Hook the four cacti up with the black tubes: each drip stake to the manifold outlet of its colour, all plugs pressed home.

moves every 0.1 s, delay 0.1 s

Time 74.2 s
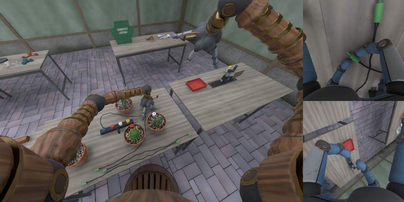C551 R558566394500582557560454565025t500478663i644500659m500522663r356500659e641553311 L487721404500600500594500466024t500522663i646500657m500478663r354500658e413615339

Lt500497500m500503500
Lt500495500m500505500
hold
Lt500496500m500505500
Lt500496500m500504500
Lt500496501m500504501
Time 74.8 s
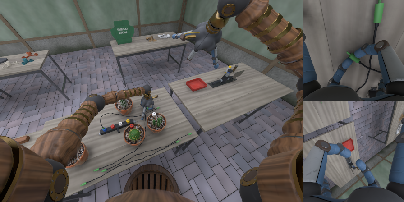C551 R558566394500582557560454565025t500478663i644500659m500522663r356500659e641553311 L487721404500600500594500466013t500516662i646500657m500484662r354500658e413615339

Lt500498499i498500502m500503498r501500501
Lt500496496i494500505m500508494r505500504
Lt500494494i492500506m500511491r509500508
L499500499i492500506
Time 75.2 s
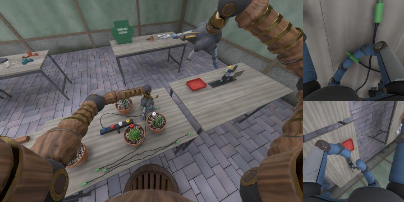C551 R558566394500582557560454565025t500478663i644500659m500522663r356500659e641553311 L487721404500600500594500466009t500514662i643500660m500485662r357500660e413615339

Lt500494496i492500506r508500506
Li492500506r508500506
Li492500506r508500506
Li492500505r508500506
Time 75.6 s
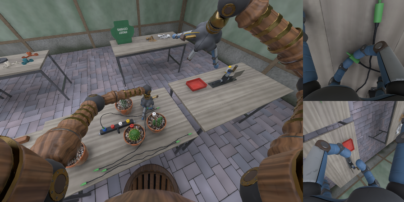C551 R558566394500582557560454565025t500478663i644500659m500522663r356500659e641553311 L487721404500600500594500466008t500514661i638500664m500486661r363500665e413615339

Li492500505r508500506
L499500499
L499497498i492500505
L499491498
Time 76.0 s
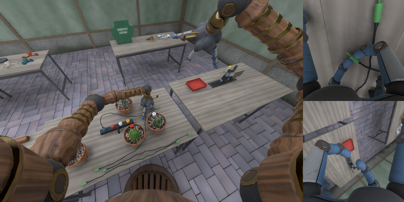C551 R558566394500582557560454565025t500478663i644500659m500522663r356500659e641553311 L487720404500600500594500466008t500514661i635500666m500486661r366500667e413615339

L499483498501501499500i492500505
L500471496501502499500i493500504e489487503
L501460491501503499500i493500504e486482505
L503452482503504499500i494500504e478481502
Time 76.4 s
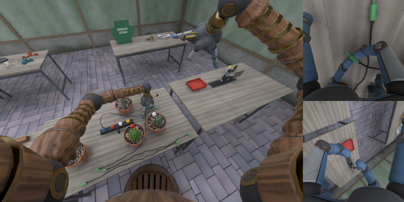C551 R558566393500582557560454565025t500478663i644500659m500522663r356500659e641553311 L487711403501600501593500464008t500514661i625500672m500486661r371500671e406610339

L505448473505505499500i494500503e473481499
L508448467506506498500i494500503e474482498
L512450465506505498500i494500503m500510494e481484499
L513453463504505499500e487484501
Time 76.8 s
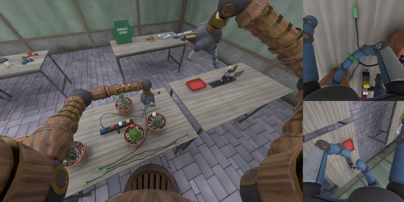C551 R558566393500582557560454565025t500478663i644500659m500522663r356500659e642553311 L490689392503599510590501457008t500514661i618500675m500486661r371500671e394602339

L513455461501505500500e493483503
L511455459497504501500e499482506
L510455457494505502500e504481508
L510460461493505503500e509482510
